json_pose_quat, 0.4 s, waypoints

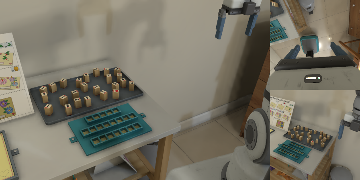R 464 -171 323, 0 0 -100, 0 -100 0, 110. Base. Camera -232 448 670, 77 -30 -57, -34 -94 5
{"arm": {"position": [0.464, -0.171, 0.323], "rotation": [0.000, 1.000, 0.000, 0.000], "gripper": 0.110}, "base": [0.000, 0.000, 0.000]}

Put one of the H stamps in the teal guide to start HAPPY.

{"base": [0.009, 0.000, 0.001]}
